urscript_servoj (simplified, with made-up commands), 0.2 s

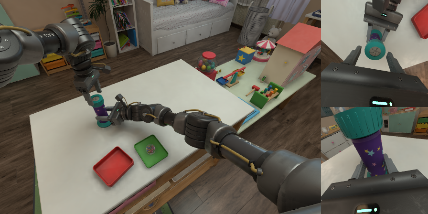R joints 57 -5 -78 38 -11 21 -130, 680 173 843, 36 90 -24, 93 -37 0, 49. L joints 105 1 -135 49 -63 39 -147, 681 169 959, 0 0 -100, -94 33 0, 73. Torso joints 730. Camera 130 -15 1426, 67 -13 -73, -19 -98 0
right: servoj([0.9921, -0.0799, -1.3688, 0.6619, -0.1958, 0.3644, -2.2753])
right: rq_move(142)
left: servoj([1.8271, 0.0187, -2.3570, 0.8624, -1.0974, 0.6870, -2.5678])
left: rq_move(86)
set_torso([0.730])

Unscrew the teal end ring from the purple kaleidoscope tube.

right: servoj([0.9917, -0.0780, -1.3680, 0.6651, -0.1952, 0.3641, -2.2753])
right: rq_move(172)
left: servoj([1.7937, 0.0205, -2.3562, 0.8589, -1.0757, 0.6620, -2.5582])
